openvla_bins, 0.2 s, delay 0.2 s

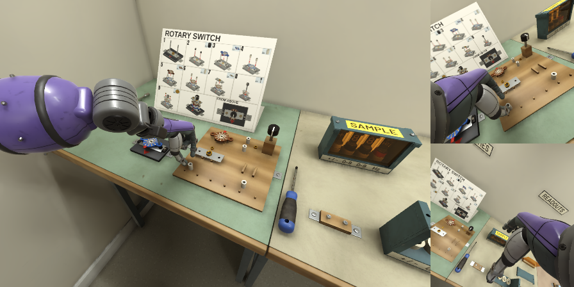R 189 -137 106, 0 74 67, 42 -61 67, 96, tips 15 -12 123, 21 106 124, 4 106 125, -13 107 122. L -71 36 482, 15 79 59, -51 57 -64, 10, tips 15 -30 124, 15 -65 126, 7 -44 74, -10 -40 66. Base. Head 25 42. Camera 394, 0 -74 -67

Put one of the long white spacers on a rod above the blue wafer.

128 128 128 128 128 128 255 128 128 128 128 128 128 128 128 128 128 128 128 129 134 132 128 129 127 26 128 128 128 128 128 128 128 128 128 128 128 128 128 128 128 128 128
